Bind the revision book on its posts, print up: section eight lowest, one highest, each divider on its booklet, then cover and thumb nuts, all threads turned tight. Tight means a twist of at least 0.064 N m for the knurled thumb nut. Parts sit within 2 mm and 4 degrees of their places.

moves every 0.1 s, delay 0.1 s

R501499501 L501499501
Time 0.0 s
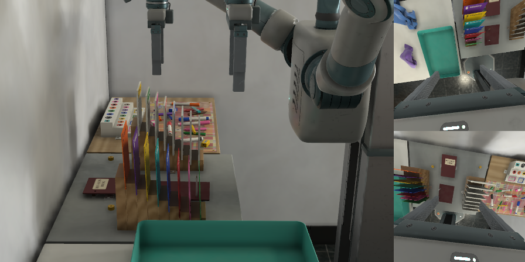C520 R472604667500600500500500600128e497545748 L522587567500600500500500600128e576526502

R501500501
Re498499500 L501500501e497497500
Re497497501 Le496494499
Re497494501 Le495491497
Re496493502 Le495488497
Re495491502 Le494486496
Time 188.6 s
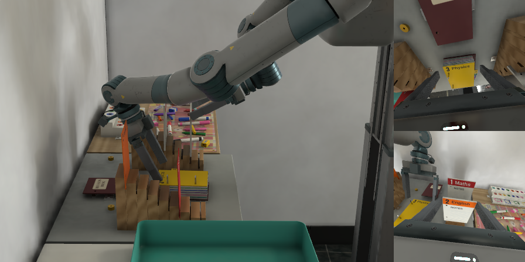C520 R496639690412548499499500600104e552594773 L475670641542591498504500600128e513591592

R502472495 L502452492500500511500
R501483485 L502449484501499515500e499497445
R501492468 L501448474501499516500e496486434
R500496451500500499500 L502448464501499517500e494476427
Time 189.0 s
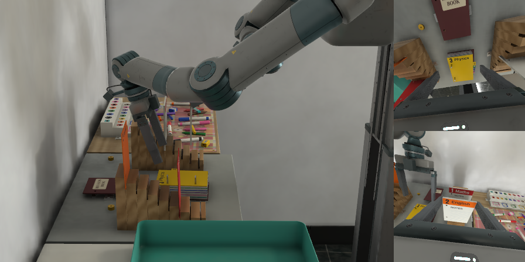C520 R496634686412547499499500600104e549595769 L475656637528596498504501600128e512590573

R497499439500500495500 L502448456501500517500e497472427
R492500433500501490500 L503448451501500517500e499466427
R488502430500501483500 L502448450501500517500e503465431
R485503430500500479500 L502448449501499517500
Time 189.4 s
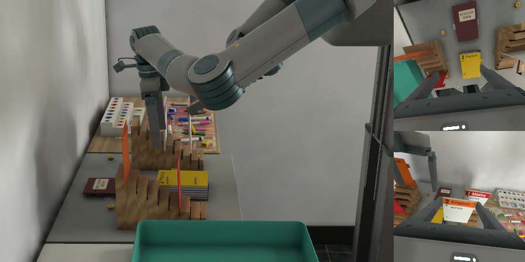C520 R493634662419558501501500600104e538605747 L476636620504600499503500600128e512580548

R484504432500500476500e464503428 L500449450501499517500
R484507439500500475500 L498453451500499517500
R484509452500500475500 L494461454500500518500
R485511468499500475500 L491471460500500518500
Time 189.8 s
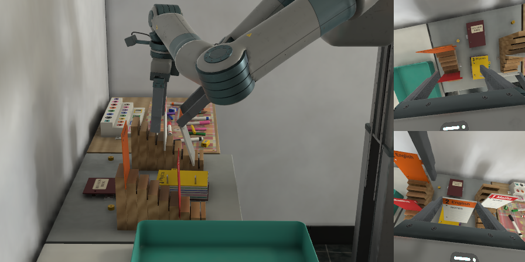C520 R487637644436577502501499600104e528606725 L475623606486599500502500600128e517571529

R485513484499500475500 L488482467500499518500
R486515494498500475500 L486490475500499518500
R487517500499501475500e488490493 L485495483500499518500
R488519502499501475500 L484498490500500518500
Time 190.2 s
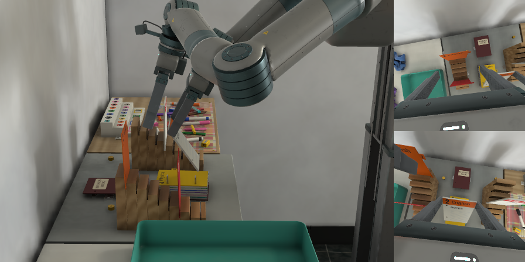C520 R482642639461592501502500600104e524603719 L470619596465594501502500600128e525570518

R489520502499501475500 L485499495500500518500
R491521501499501475500 L486499499500500518500
R493523502499501475500 L488499500500499518500e514517497
R495524502499500476500 L490499501500499519500
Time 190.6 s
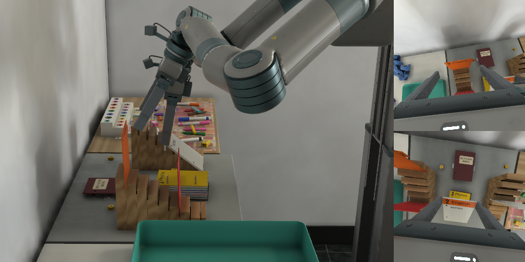C520 R478650640490599501503500600104e520600715 L465619594447585501501500600128e529573515

R496525502499500476500 L493500501500499519500
R498526502499501476500 L496500501500500519500
R501527502499501476500 L499502502500500519500
R502528502499501476500 L501504501500500519500
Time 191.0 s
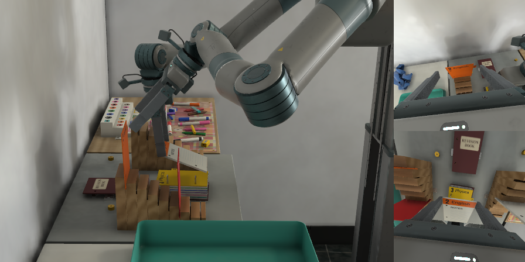C520 R477659640519598500503500600104e517598707 L462619594430571500500500600128e536579514

R504528502499501476500 L501506501500499518500
R505524502499501479500 L502506501500499517500
R505518502499501485500 L502505501500500515500
R504511502500500491500 L502504502500500512500
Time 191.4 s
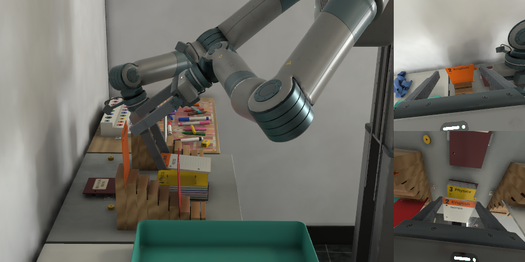C520 R478668640543590498504500600104e514594695 L462622594417556500500500600128e543586513

L502502502500500508500
L501500502500500505500
hold
hold
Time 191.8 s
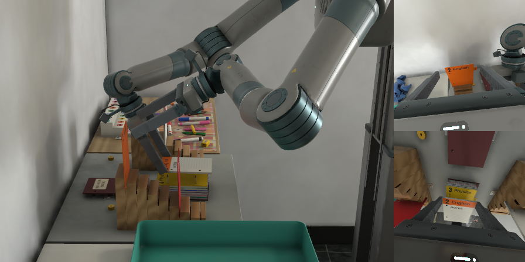C520 R478669640547588498504500600104e513593693 L462622594413550500500500600128e545589513

hold
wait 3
R502498502 L501499503
R502498503 Le496498501
hold
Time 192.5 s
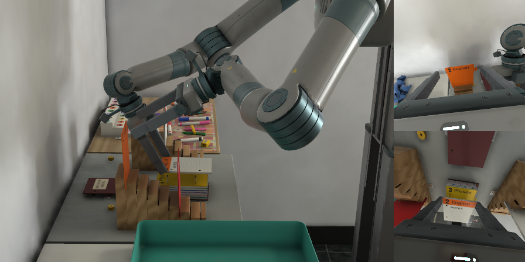C520 R478669640546589499504500600104e514593693 L462622594413550500500500600128e545589514

hold
L502499501
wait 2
R500499501 L500500501
R499500501 L499501501
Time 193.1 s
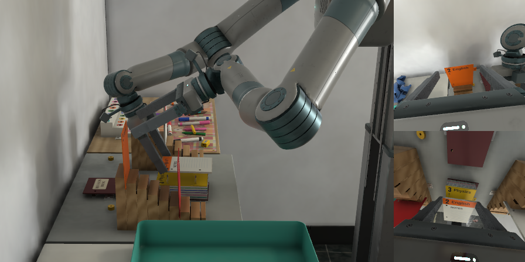C520 R479669641547589498504500600104e514593693 L462622595413550500500500600128e545588514

R497501501 L497502501
R497501501 L496502501
R496501501500501500500 L495502501
R496501501 L495502501
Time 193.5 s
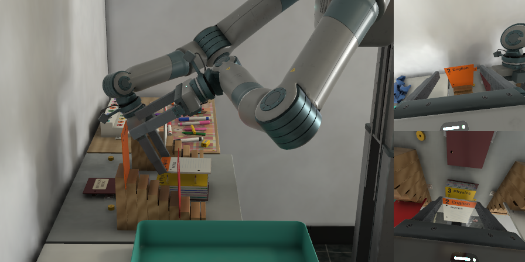C520 R477670641547588498504500600104e513592692 L461623594413550500500500600128e545589514

R496501501 L496502501
R497502501 L496502501
R499504501 L496502501
R500505501 L495502501
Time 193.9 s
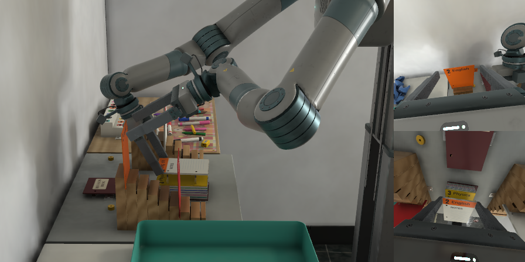C520 R476671641547588498505500600104e512591690 L459625594413550500500500600128e544589514

R501506501 L495502501
R501505501 L495502501
R501504501 L495502501
L495502501
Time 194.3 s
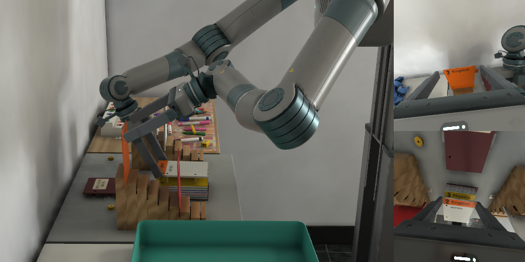C520 R475673641547588498505500600104e512591689 L457626594413550500500500600128e544589515

R501500501 L496502501
R502499500
R503499500
R504499501
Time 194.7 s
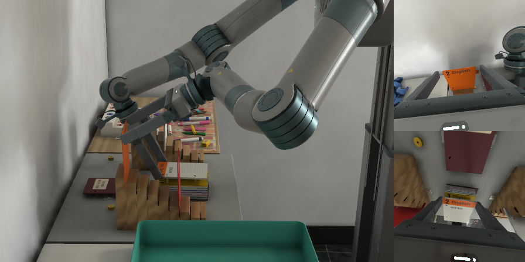C520 R475674641547588498505500600104e512591688 L456626594413550500500500600128e544589515

hold
R502499502
R500499502
R498499501
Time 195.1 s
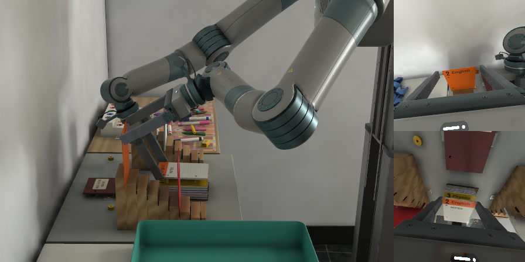C520 R476674641547588498505500600104e513591689 L456626594413550500500500600128e544589515

hold
R501499500
R503499500
R505499501
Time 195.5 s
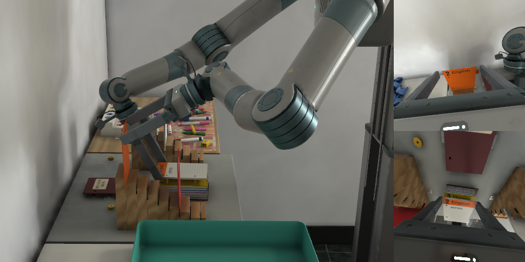C520 R475674641547588498505500600104e512590688 L456626594413550500500500600128e544589515

R505499502
R502499502
R500499502
R498499501
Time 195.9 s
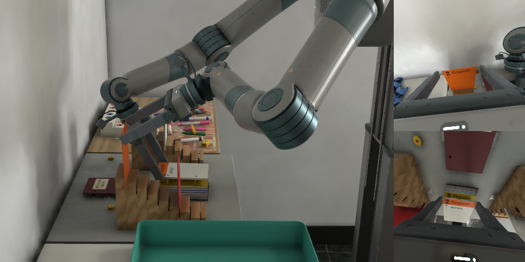C520 R476674641547588498505500600104e513591688 L456626594413550500500500600128e544589515

hold
R501499500
R502500500
R502502501499500501500
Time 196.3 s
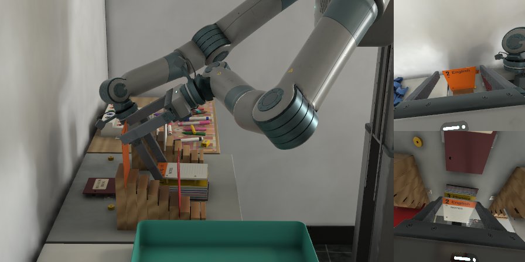C520 R475674641547588498504499600104e512591687 L456626594413550500500500600128e544589515

R502503501
R502504501500500501500
R502503501500500501500
R502503501
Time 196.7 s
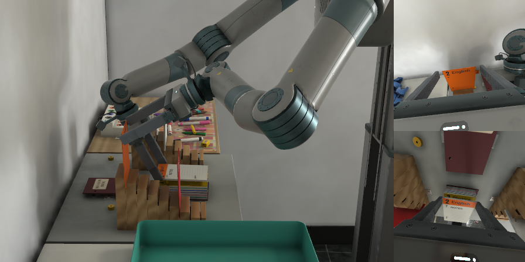C520 R475675641546589498504500600104e513591688 L456626594413550500500500600128e544589515

R502502501500500501500
R501502501500500501500
R501502501
R501501501500500501500
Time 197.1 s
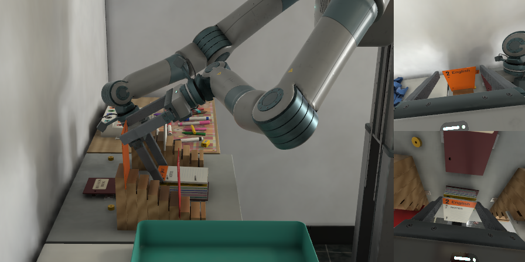C520 R475677641545589498504500600104e513592688 L456626594413550500500500600128e544589515

hold
hold
hold
R502499501500500500524 L501499501500500500468
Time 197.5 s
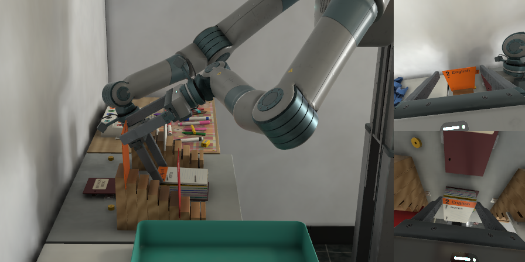C520 R475677641544590498504500600104e513592688 L456626594413550500500500600128e544589515

hold
hold
hold
hold
hold
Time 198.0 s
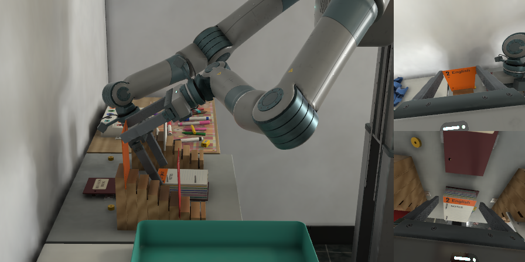C520 R476677641544590498504500600128e513592688 L456626594413550500500500600104e544589515

R501498501 L501498501
R501496502 L501495501
R501492501 L501491501
R502479501499500502500 L501480501e492490498
R502464501500500504500 L502470501e489486497
R502452502500500509500e499504537 L502466502
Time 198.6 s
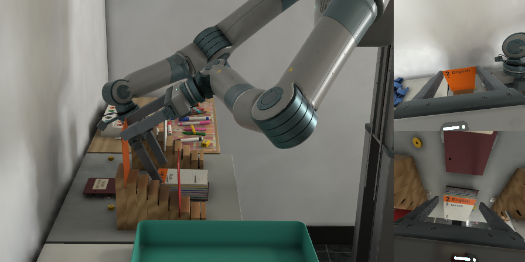C520 R475674640543590498504500600128e514593693 L456623594413550500500500600104e542587514

R503447502500500513500e499502541 L501469502
R506444502500500517500e494494547 L501477501
R509440501501500520500e488482548 L501486501
R512437503501499521500e480468550
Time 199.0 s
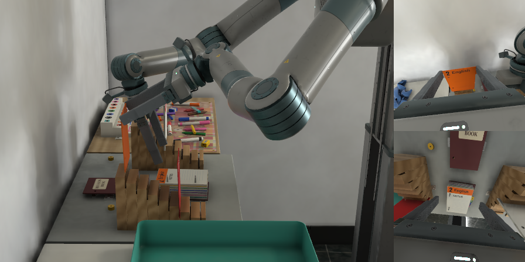C520 R476653641525597499504500600128e512592708 L456613595414550500500500600104e539583514

R514437508501499522500e476456550
R515445520500499522500e479452554 L501498502
R515458535500499522500e490461559 L501498505
R514473550500499522500e505476563 L501499516
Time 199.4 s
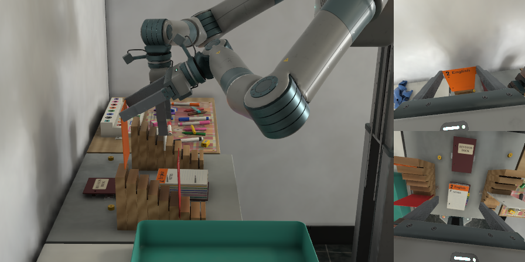C520 R479636644501600500503500600128e506578726 L456613594413550500500499600104e539583514

R511485560500499522500e517488566 L501499534
R508493565500499522500 L501500551499500498500
R505498566500499522500 L501502562499500495500
R503499565501500523500 L502506568500500489500e462515565
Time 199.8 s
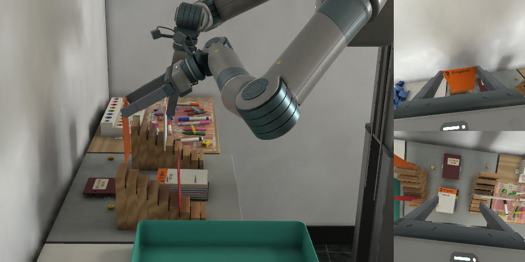C520 R483631666472596500502501600128e514576750 L456613609415552500500500600104e531589527

R502499561501500523500 L503510569500500483500e460508570
R502499553501499524500 L503514567500501479500e463502569
R501499543501499524500e544508544 L504517561500501476500e468499565
R501499530501499524500 L505519548500501476500
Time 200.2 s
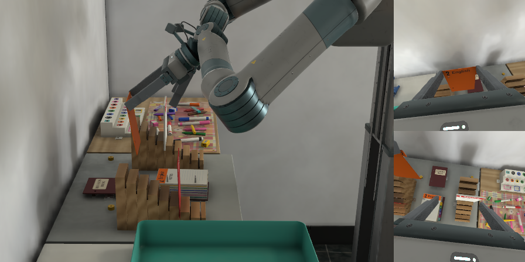C520 R483631683449586500501500600128e528576769 L456617628425566500500501600104e519591550

R501500517500500524500 L506521532500501475500
R501501507500500524500 L507523517501501475500
R501504501500499524500 L507526506501501475500
R501506499501499523500 L508528502501501476500
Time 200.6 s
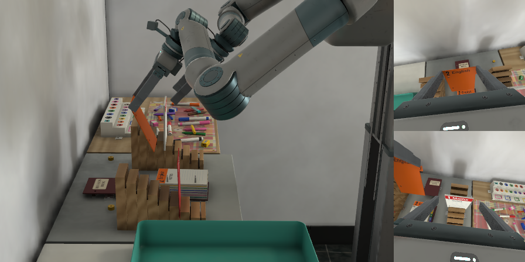C520 R483632690426567500501500600128e539583773 L458626640451587500501500600104e515590561

R501507499500499522500 L509529500500501476500
R502506500500500518500e516516498 L511530501500501476500
R502503499500499513500e510510498 L512532501500501476500
R501501499 L514533500500500476500
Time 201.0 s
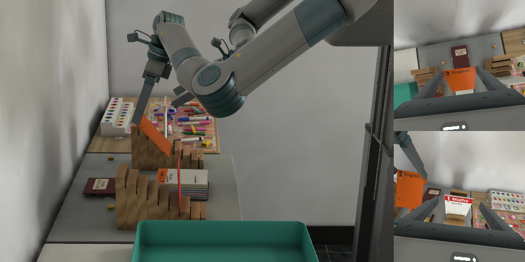C520 R483635690414551500500500600128e546589773 L460635640474596500502500600104e513590566

L515535500500500475500
R501499499500500501500 L517536500499501475500
L519537500499501476500
L521538500499501476500
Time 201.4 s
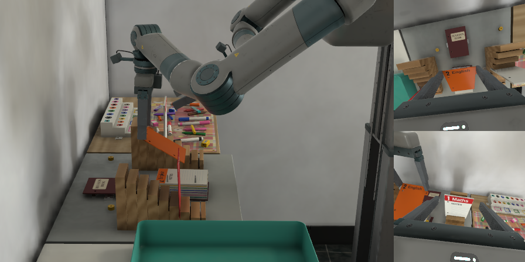C520 R483635690412547500500500600128e546590773 L465649640506600499503500600104e513591573

L523538501500500476500
L524538500500500476500
L526538500499500477500
L524533500499501480500
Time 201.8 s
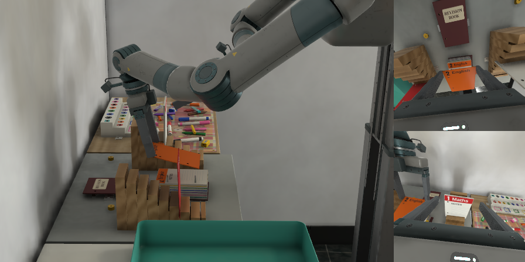C520 R483635690412547500500500600128e546590773 L472660641531595499503500600104e513592584

L519525500499501486500
L512515499500501492500
L507507499500500496500
hold
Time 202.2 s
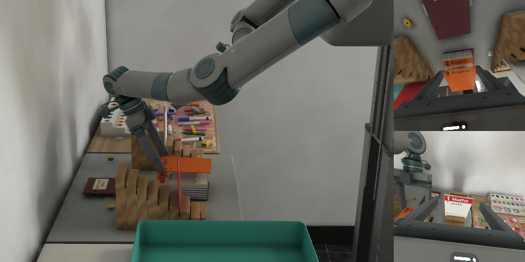C520 R483635690412547500500500600128e546590773 L478669641546589498504500600104e513592592

hold
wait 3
R501499499 L501498499
R501499497 L501498497
hold
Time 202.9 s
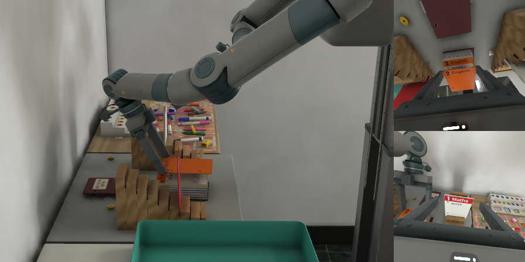C520 R483635690412547500500500600128e546590773 L478669641547588498504500600104e513591592

hold
hold
R501500499
hold
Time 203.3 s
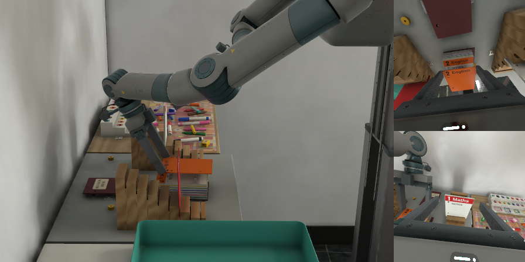C520 R483635689412547500500500600128e546590773 L478669641547588498504500600104e513591592

hold
R500499499 L501499499
R498500499 L499500499
R496501499 L497501499
R495502499 L496501500
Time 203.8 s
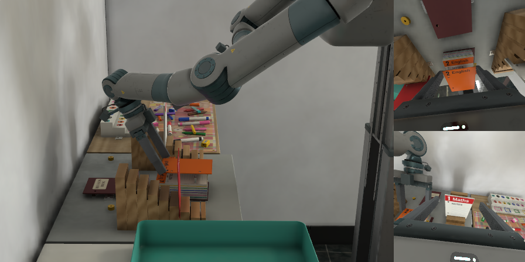C520 R483635689412547500500500600128e546590773 L478669640547588498504500600104e513591592

R495503499 L496501500
R495503499 L496501500
R495502499 L496502499
R495502499 L497503499
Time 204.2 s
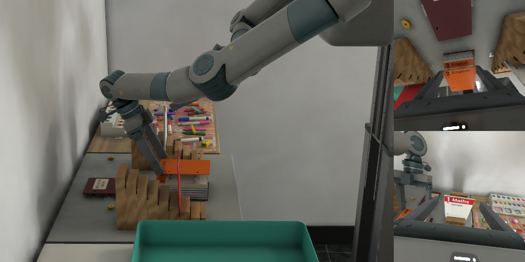C520 R480637689412547500500500600128e546590772 L476670641547588498504500600104e512589595

R495502499 L499504499
R495502499 L500505499
R495502499 L501505499
R494502499 L501505499
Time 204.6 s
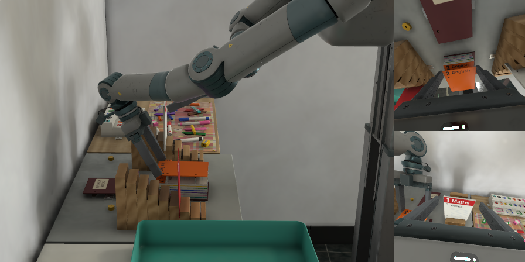C520 R478638689412547500500500600128e545590772 L475672641547588498504500600104e512589597

R494503499 L501504499
R494503499 L500502499
R496502499
L502499498
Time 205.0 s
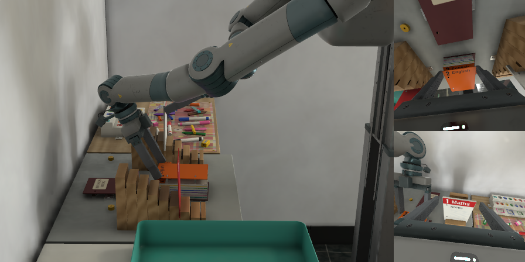C520 R476639689412547500500500600128e545590772 L474674641547588498504500600104e512588598

L504499498
L505499498
L504499499
L502499500
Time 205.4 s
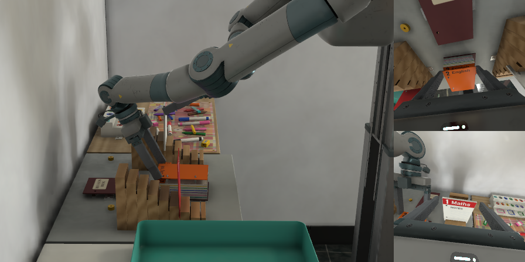C520 R476639689412547500500500600128e545590772 L475674641547588498504500600104e512589597

L500499500
L499499500
L499499498
L501499498
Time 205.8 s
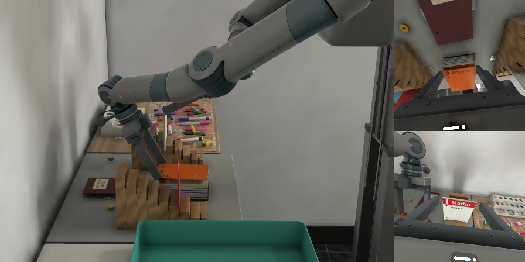C520 R476639690412547500500500600128e545590772 L475674641547588498504500600104e512588599

L503499498
L504499498
L504499499
L502499500
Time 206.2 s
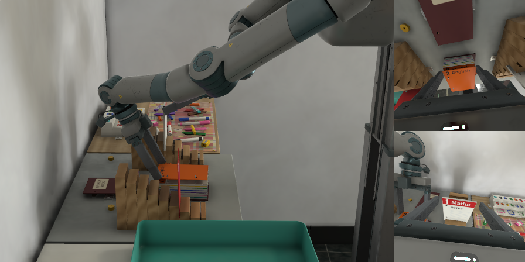C520 R475639689412547500500500600128e545590772 L475674641547588498504500600104e512589598

L500499500
L499499500
L499499498
L501499498
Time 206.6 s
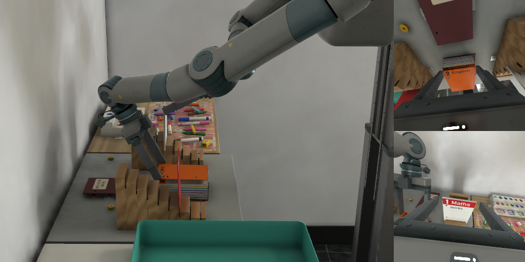C520 R476639690412547500500500600128e545590772 L475674641547588498504500600104e512588599

L502500498
L502502499500500501500
L502502499500500502500
L502502500
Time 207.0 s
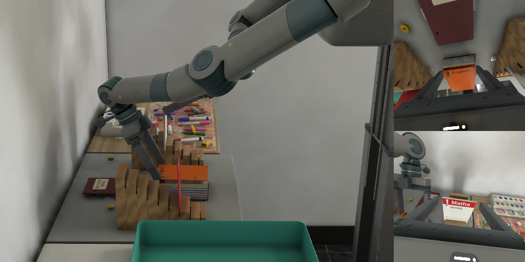C520 R475639689412547500500500600128e545590772 L475675641547588498504501600104e512589598

L502501499500500502500
L502501499500500502500
L502501499
hold
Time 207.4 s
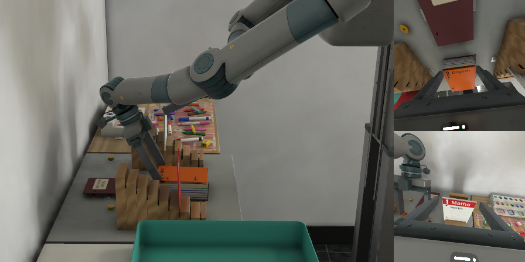C520 R476639690412547500500500600128e545590772 L475676641544590498504501600104e513590597

hold
hold
R501499499500500500468 L502499499500500500524
hold
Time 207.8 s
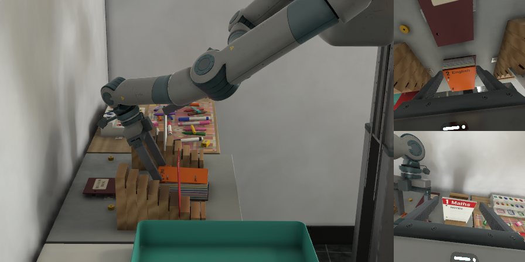C520 R476639690412547500500500600128e545590772 L475676641544590498504501600105e513590597

hold
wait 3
R501498499 L501498499
R501495499 L501497499
R501490499e494494501 L501494499
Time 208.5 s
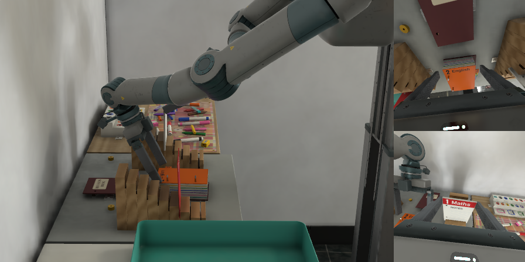C520 R476639689412548500500500600104e545590772 L475676641544590497504501600128e513590597

R501479499 L501482499500500502500e497498486
R501469499 L502469499501500503500
R501467498 L503459499501500507500
R502471498 L505454498501500511500
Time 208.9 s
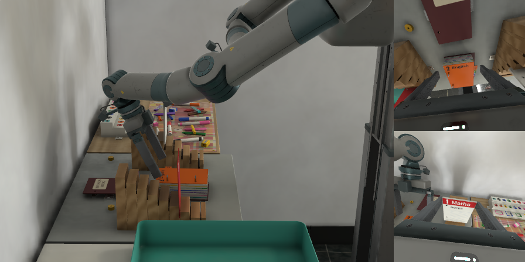C520 R475630689412548499500500600104e542587773 L475666641539592498504501600128e512591589

R502478499 L508452498501500515500e499499454
R501486500 L513449499501499517500e494488448
L519449499501499519500e489477447
L527453499501499521500e492478451
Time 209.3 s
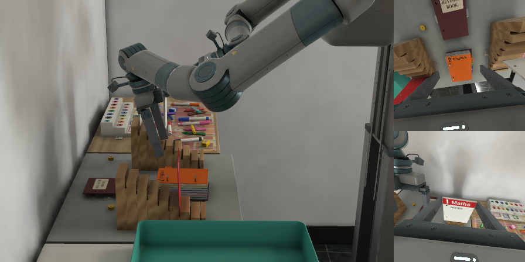C520 R476626689412548499500500600104e541585774 L479650641519598499503501600128e512589572

R501498499 L532460498501500522500e499486459
L535473494501500523500e507498465
L535484487501500523500
R501499496 L533493475501499523500
